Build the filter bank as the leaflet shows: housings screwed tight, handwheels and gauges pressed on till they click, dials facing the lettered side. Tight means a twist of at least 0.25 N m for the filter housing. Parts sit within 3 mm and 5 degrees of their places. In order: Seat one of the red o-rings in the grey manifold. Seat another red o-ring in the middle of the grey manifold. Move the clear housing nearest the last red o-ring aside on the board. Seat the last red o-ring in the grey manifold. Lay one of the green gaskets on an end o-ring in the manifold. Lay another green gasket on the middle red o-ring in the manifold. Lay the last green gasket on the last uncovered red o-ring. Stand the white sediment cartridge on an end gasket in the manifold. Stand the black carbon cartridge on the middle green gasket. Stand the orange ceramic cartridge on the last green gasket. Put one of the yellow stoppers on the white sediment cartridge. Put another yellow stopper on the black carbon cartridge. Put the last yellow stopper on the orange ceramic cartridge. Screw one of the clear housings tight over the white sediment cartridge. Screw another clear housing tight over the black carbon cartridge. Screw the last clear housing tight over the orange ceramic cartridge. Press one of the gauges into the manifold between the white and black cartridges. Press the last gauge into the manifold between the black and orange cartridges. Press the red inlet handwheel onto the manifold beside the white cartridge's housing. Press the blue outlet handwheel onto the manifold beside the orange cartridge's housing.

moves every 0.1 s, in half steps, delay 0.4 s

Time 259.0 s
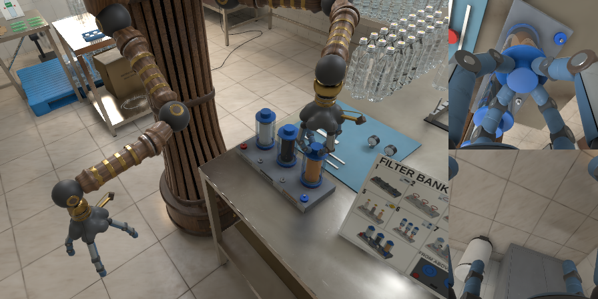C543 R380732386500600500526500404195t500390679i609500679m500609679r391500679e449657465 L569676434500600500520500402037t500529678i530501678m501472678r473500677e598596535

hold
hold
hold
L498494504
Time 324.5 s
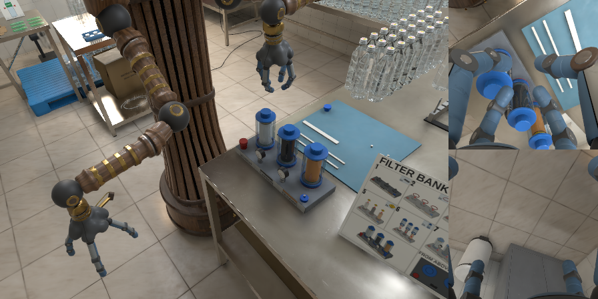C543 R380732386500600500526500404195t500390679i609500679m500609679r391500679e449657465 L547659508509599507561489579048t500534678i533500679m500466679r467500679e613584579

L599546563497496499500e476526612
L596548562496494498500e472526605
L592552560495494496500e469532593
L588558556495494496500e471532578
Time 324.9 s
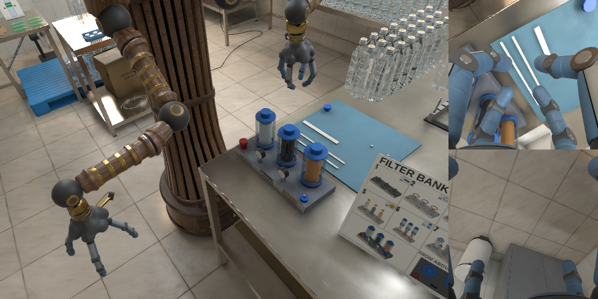C543 R380732386500600500526500404195t500390679i609500679m500609679r391500679e449657465 L570667523509599505558490581048t500534678i533500679m500466679r467500679e613591611

L578562548
L567562543
L556570536501498497500
L547576529
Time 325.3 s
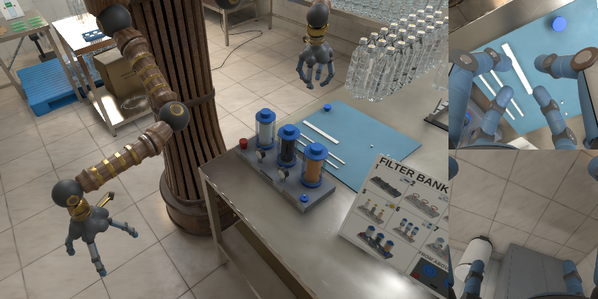C543 R381732386500600500526500404195t500390679i609500679m500609679r391500679e449657464 L592678536509600503555493583048t500534678i533500679m500466679r467500679e606597636

L534582521e493544507
L524582516e496542500
L510570508e498538494
L501552502e500532493
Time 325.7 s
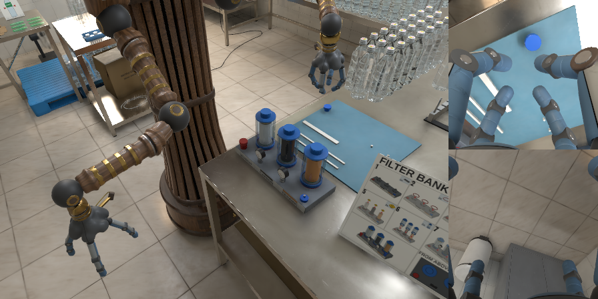C543 R381732386500600500526500404195t500390679i609500679m500609679r391500679e449658464 L608693546509600502553493584048t500534678i533500679m500466679r467500679e601605648

L497526499e504514491
L497506499499500498500e503504493
Le502500496
hold
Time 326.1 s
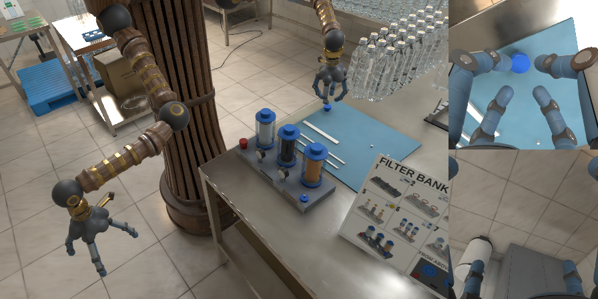C543 R381732386500600500526500404195t500390679i609500679m500609679r391500679e449657464 L614710550510600502553493585048t500534678i533500679m500466679r467500679e599614649

hold
hold
L496498500
hold
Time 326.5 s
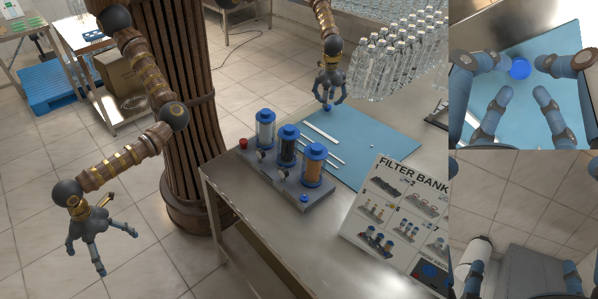C543 R380732386500600500526500404195t500390679i609500679m500609679r391500679e449657464 L615714550510599502553493585048t500534678i533500679m500466679r467500679e599616649

hold
L497498499
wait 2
L496502500
L496508500
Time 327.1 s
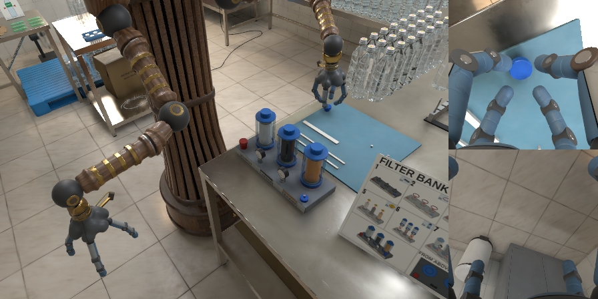C543 R380732386500600500526500404195t500390679i609500679m500609679r391500679e449657464 L614714550510599502553493585048t500534678i533500679m500466679r467500679e599616649

L497516499
L498522501
L497524502
L497520502
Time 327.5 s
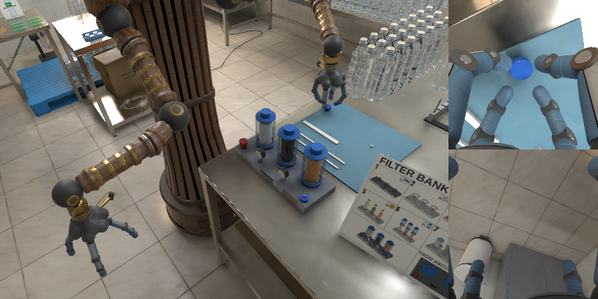C543 R380732386500600500526500404195t500390679i609500679m500609679r391500679e449657464 L614715549510599502553493585048t500534678i533500679m500466679r467500679e599616649

L498510501
L498502501
hold
hold
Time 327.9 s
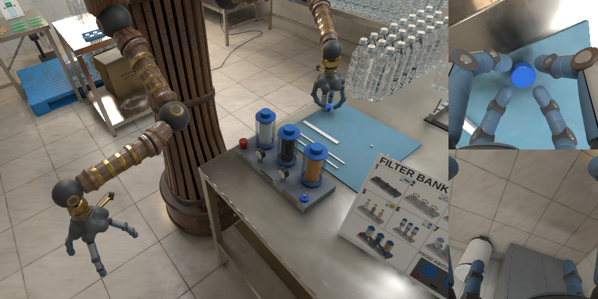C543 R381732386500600500526500404195t500390679i609500679m500609679r391500679e449657464 L614720549510599502553493585048t500534678i533500679m500466679r467500679e599620648

Lt500495500i495500500m500505500r505500500
Lt500490500i489500500m500511500r511500500
Lt500498500i497500499m500504499r503500499
Lt500493497i489500495m500512495r511500495
Lt500497500i496500500m500504500r503500500
Lt500500501i503500501m500498501r497500501
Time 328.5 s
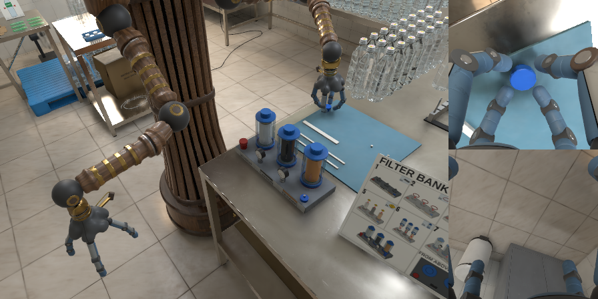C543 R380732386500600500526500404195t500390679i609500679m500609679r391500679e449657464 L614721549510599502553493585046t500532679i533500679m500467679r467500679e598620648

Lt500497498i495500497m500505497r505500497
Lt500491495i485500492m500516491r515500492
Lt500486492i479500489m500522488r520500489
Li481500490m500520489
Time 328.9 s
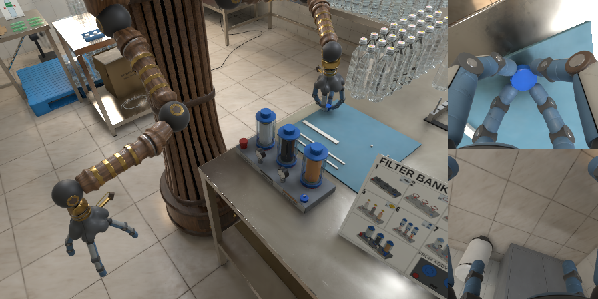C543 R381732386500600500526500404195t500390679i609500679m500609679r391500679e449657464 L614721549510599502553493585032t500526678i525500678m500475678r475500677e598620648

L496486500i482500490
L495466496
L488448477500498500500
L476438447502492499500r518499491
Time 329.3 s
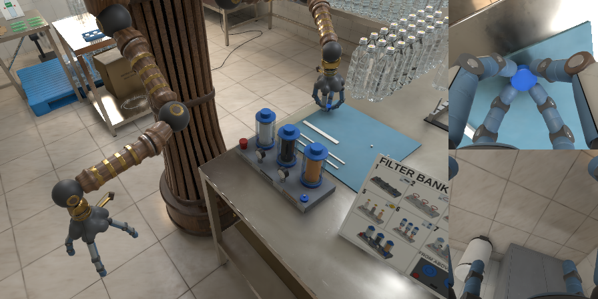C543 R381732386500600500526500404195t500390679i609500679m500609679r391500679e449657464 L614721549510599502553493585029t500525677i524500677m500476677r476500677e598620648

L465438418502486499500
L457444399500484500500
L455450391500482500500e541498386
L452450391501482502500e537496375
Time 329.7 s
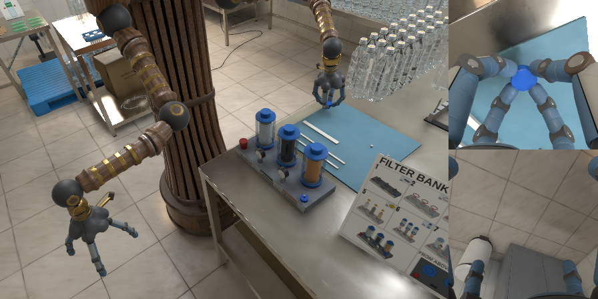C543 R380732386500600500526500404195t500390679i609500679m500609679r391500679e449657464 L613715547510599502552493585029t500525677i524500677m500477677r476500677e600617647

L451450393500482500500e528496373
L451450393500482500500e521492373
L453450392500484500500e514490373
L452450391498484501500e506486371
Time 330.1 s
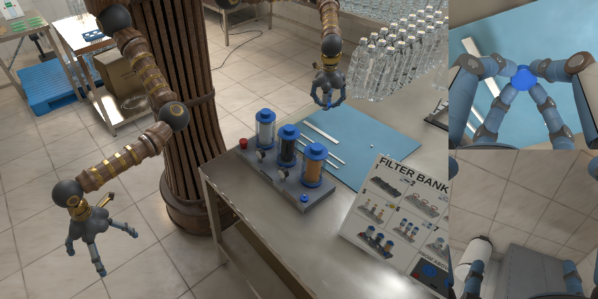C543 R381732386500600500526500404195t500390679i609500679m500609679r391500679e449658464 L605702526510599503541493591029t500525677i524500677m500477677r476500677e608616627

L452450391498482501500
L453448392499482498500
L453450392499482498500
L453450392497482499500e475480374
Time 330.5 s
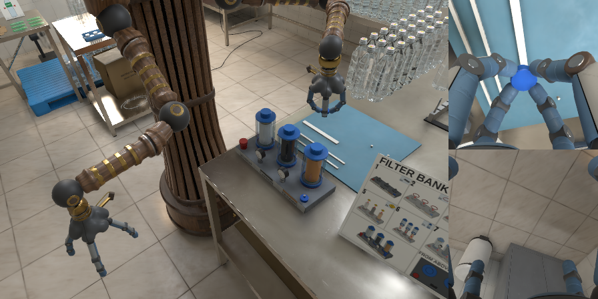C543 R381732386500600500526500404195t500390679i609500679m500609679r391500679e449657465 L595692502510599506529492595029t500525677i524500677m500477677r476500677e613614599

L453450392498484501500i483500491m501519489r517499491e469474380
L453450392499484498500e461476383
L452450391499482498500e453476385
L451450393497482499500e446476385
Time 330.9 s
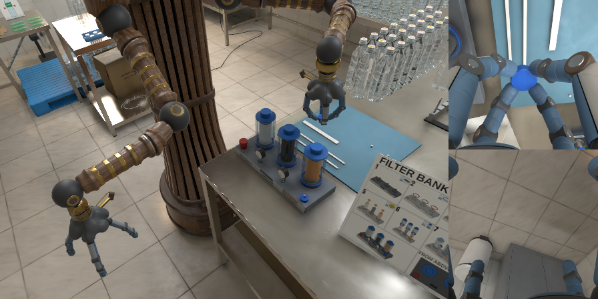C543 R380732386500600500526500404195t500390679i609500679m500609679r391500679e449658465 L584680475508599507513492599029t500525677i524500677m500477677r476500677e611609566

L453450392497482499500e439472389
L454450394499482498500e430472390
L454458394497482499500e424478395
Re496494498 L456480397496480498500e416488402
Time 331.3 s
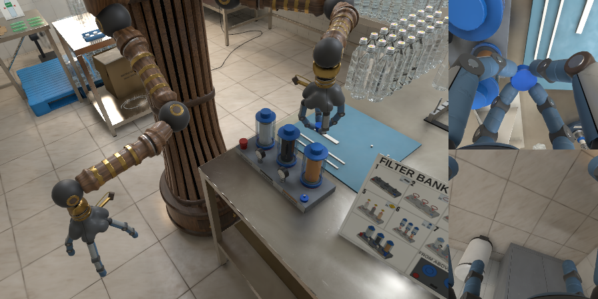C543 R380732386500600500526500404195t500390679i609500679m500609679r391500679e449657465 L576670453507599508501491600029t500525677i524500677m500477677r476500677e604604546

L463516415496482498500e423508416
L474554441e442528442
L489580467e463540464
L497592488e479550482
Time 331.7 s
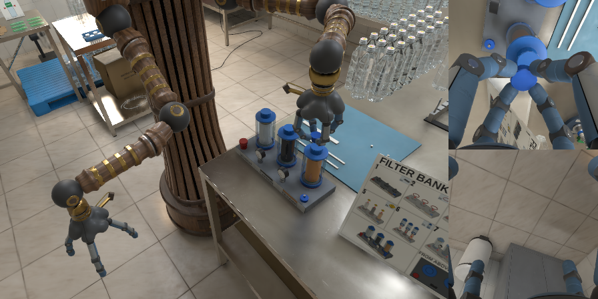C543 R380732386500600500526500404195t500390679i609500679m500609679r391500679e449657465 L565660429506599510487491599029t500525677i524500677m500477677r476500677e589598523

L501598502497500499500e489556493
L503598505e490554495
L503598505m501520488e487554494
L500596504e483556496
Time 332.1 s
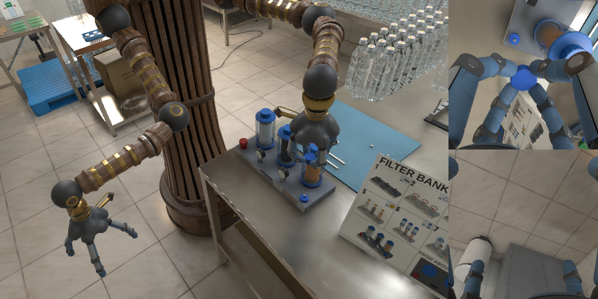C543 R380732386500600500526500404195t500390679i609500679m500609679r391500679e449657465 L559669413506599510479491597029t500525677i524500677m500477677r476500677e577601510

L500584504e482548495
L499564503e481536493
L499536503
L499512506
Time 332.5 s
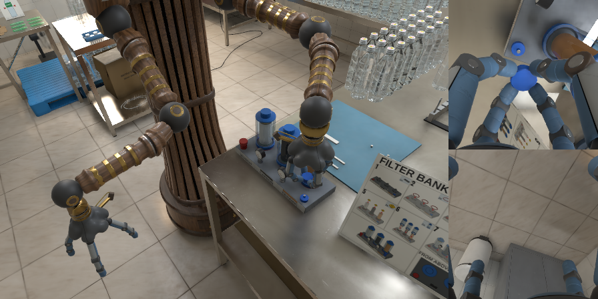C543 R380732386500600500526500404195t500390679i609500679m500609679r391500679e449658465 L559691413506599510478492597029t500525677i524500677m500477677r476500677e575613509

L499502506
L499498503
hold
hold
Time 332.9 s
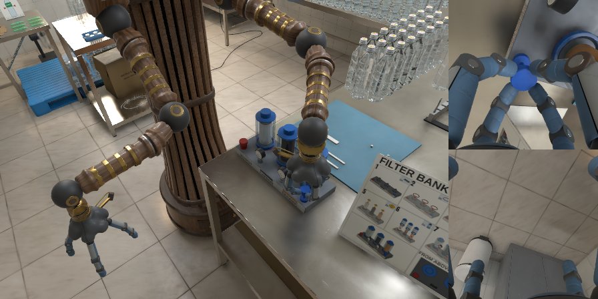C543 R380732386500600500526500404195t500390679i609500679m500609679r391500679e449657465 L559706413506599509479492597029t500525677i524500677m500477677r476500677e573620509

Lt500487493i484500492r516498492
L500496504
hold
L500498504
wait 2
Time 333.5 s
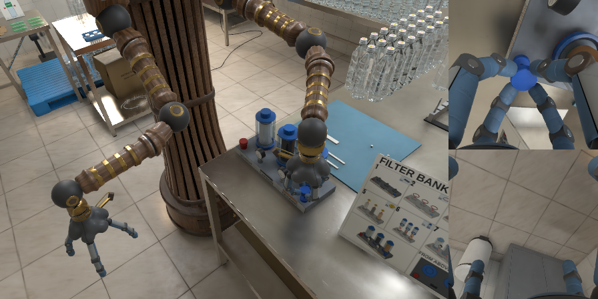C543 R380732386500600500526500404195t500390679i609500679m500609679r391500679e449657465 L559706413506599509479493597029t500525677i524500677m500477677r476500677e573621510

hold
L501502502501500502500
L503506501
L501508502501500502500
L499506503
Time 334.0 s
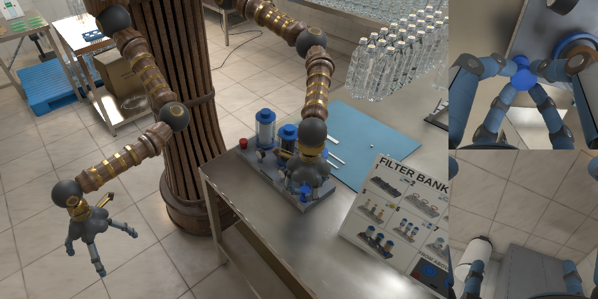C543 R380732386500600500526500404195t500390679i609500679m500609679r391500679e449657465 L559706414506599509479493597029t500525677i524500677m500477677r476500677e574621510

L499506503
L499506503
L499508503
L499508503
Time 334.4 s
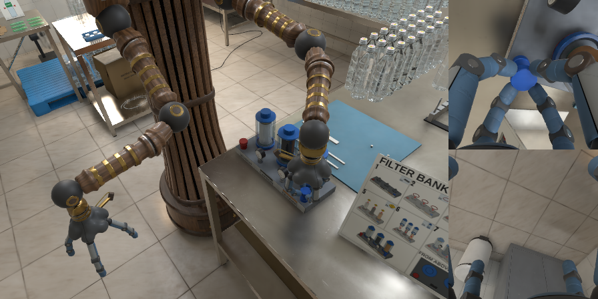C543 R380732386500600500526500404195t500390679i609500679m500609679r391500679e449657465 L560708413504599510479491597029t500525677i524500677m500477677r476500677e573622509

L499508503
L499506503
hold
hold
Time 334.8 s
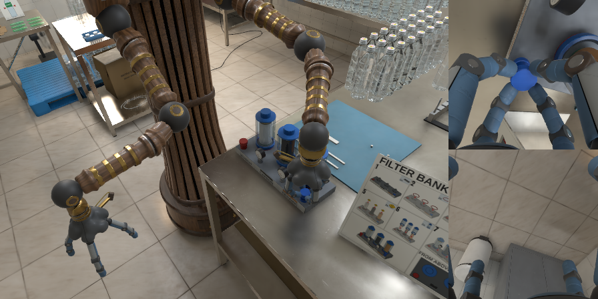C543 R380732386500600500526500404195t500390679i609500679m500609679r391500679e449657465 L560710413504599510479491597029t500525677i524500677m500477677r476500677e572623509

L500506504
L500510504
L499512503
L499516503
hold
Lt500488493i482500490m500518490r518500490
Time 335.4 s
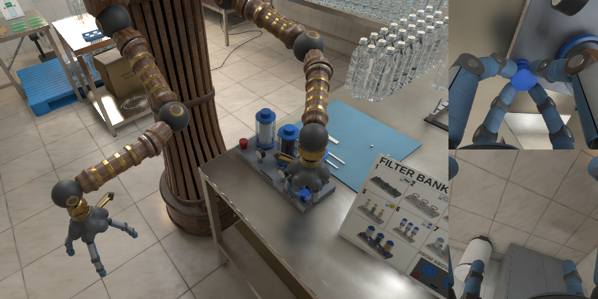C543 R380732386500600500526500404195t500390679i609500679m500609679r391500679e449657465 L560711413505599510479491597029t500525677i524500677m500477677r476500677e572624509

L500506504
L500500504
L500496504
L500492504
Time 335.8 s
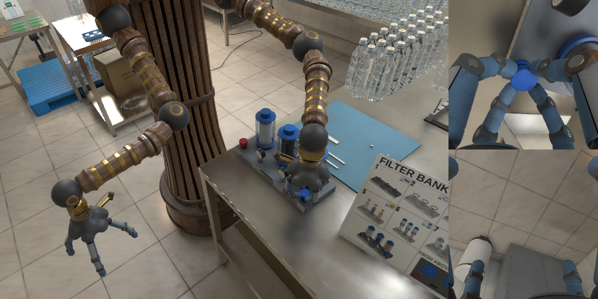C543 R380732386500600500526500404195t500390679i609500679m500609679r391500679e449657465 L560711413505599510479491597029t500525677i524500677m500477676r476500676e571624509

L499492503
L499492503
hold
hold
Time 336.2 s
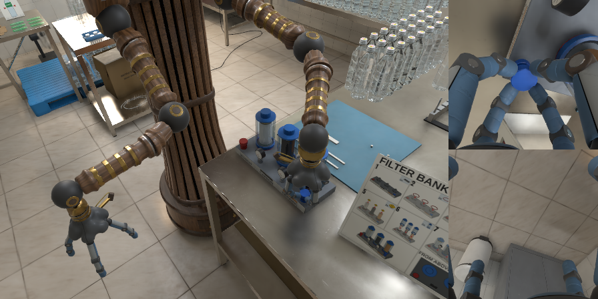C543 R380732386500600500526500404195t500390679i609500679m500609679r391500679e449657465 L560711413504599510479491597029t500525677i524500677m500477676r476500676e572624509

L499498503
hold
hold
hold
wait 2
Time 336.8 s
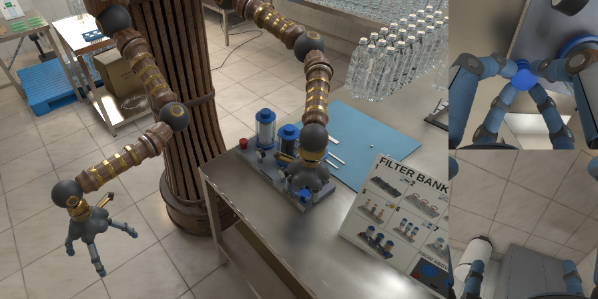C543 R380732386500600500526500404195t500390679i609500679m500609679r391500679e449657465 L560711413504599510479491597029t500525677i524500677m500477677r476500676e572624509

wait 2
L499494503t500491496i487500494m500513493r513500494
L499492503t500498499i496500498m500504498r504500498
L500492504500498500500t500501500i501500500m500499500r499500500
L500490504t500501500i501500500m500499500
L499474503t500502499i501500499m500499499r498500499
L499456503500502500500t500502499i501500499m500498499
L500438504498502501500t500503500i504500500m500495500r496500500
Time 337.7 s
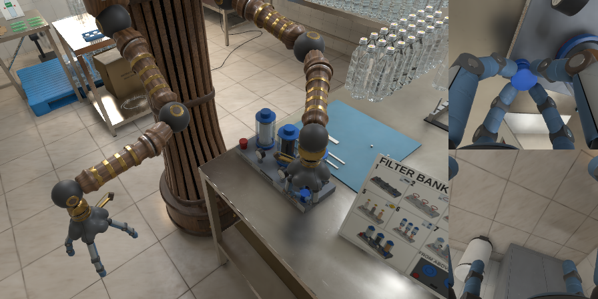C543 R380732386500600500526500404195t500390679i609500679m500609679r391500679e449657465 L560711413504599510479491597030t500526677i525500677m500476677r476500677e572624509

L499422503497502502500t500504502i505500502m500494502r495500502e512464504
L499410503495500503500t500504502i505500502m500494502r495500502e516456506
L500404504495500503500r496500502e514456503
L500404504495500503500i503500501r497500501e511460502
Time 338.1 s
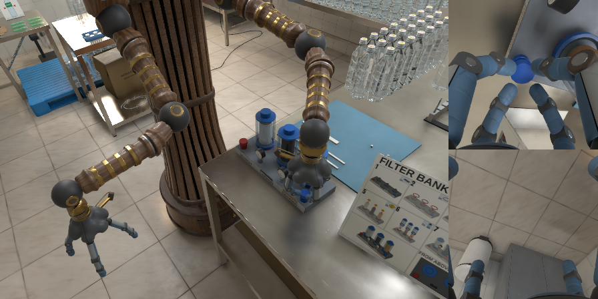C543 R380732386500600500526500404195t500390679i609500679m500609679r391500679e449657465 L560705413504599510478491597034t500528677i526500677m500475676r474500676e573622510

L499404503495500503500m500498501e507458500
L499404503495500503500t500501500
L499408503495500503500
L499426503497500502500
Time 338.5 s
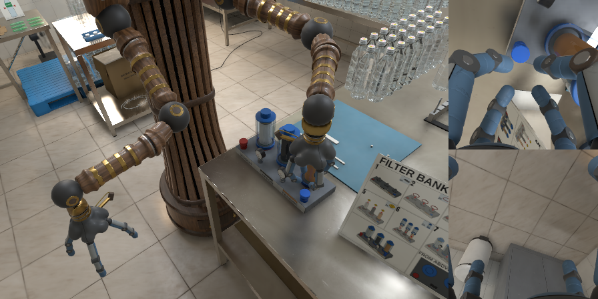C543 R380732386500600500526500404195t500390679i609500679m500609679r391500679e449657465 L560687413503600506479495598045t500532678i532500678m500468678r469500678e578612513

L499448503
L499472503
hold
hold
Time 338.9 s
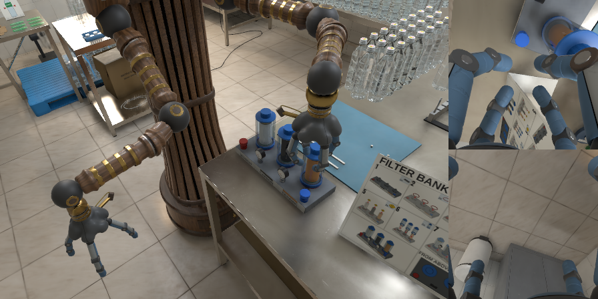C543 R380732386500600500526500404195t500390679i609500679m500609679r391500679e449657465 L560666413501600501479499598047t500533679i533500679m500467679r467500678e582603515

L499500503498500501500
hold
hold
hold
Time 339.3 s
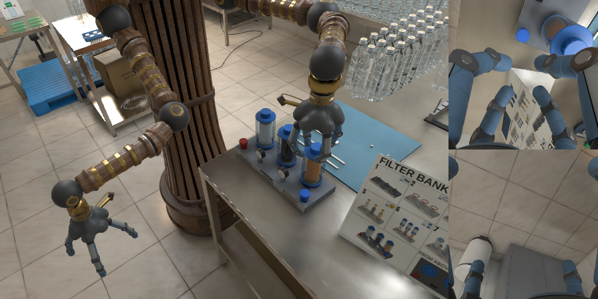C543 R380732386500600500526500404195t500390679i609500679m500609679r391500679e449657465 L560659413501600500479500598048t500533679i533500679m500466679r467500679e582600515

hold
hold
hold
hold
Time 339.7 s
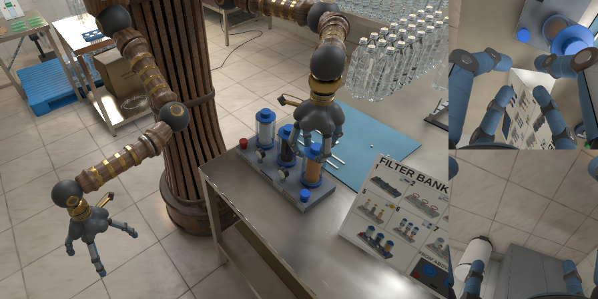C543 R380732386500600500526500404195t500390679i609500679m500609679r391500679e449657465 L560659413500600500479500598048t500533679i533500679m500466679r467500679e582601515

hold
hold
hold
hold
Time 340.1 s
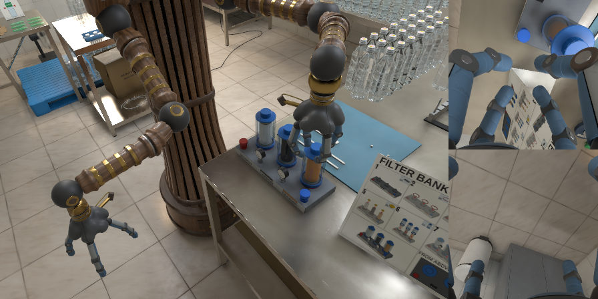C543 R380732386500600500526500404195t500390679i609500679m500609679r391500679e449657465 L560659413500600500479500598048t500533679i533500679m500466679r467500679e582601515

hold
hold
hold
hold
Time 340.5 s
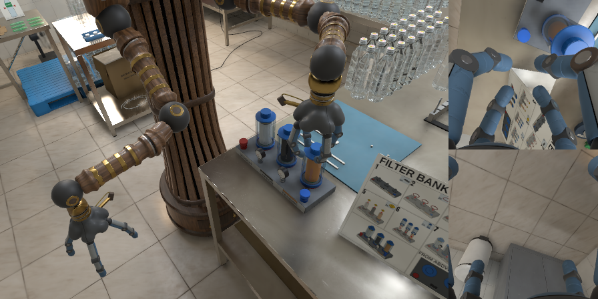C543 R380732386500600500526500404195t500390679i609500679m500609679r391500679e449657465 L560659413500600500479500598048t500533679i533500679m500466679r467500679e582601515

done
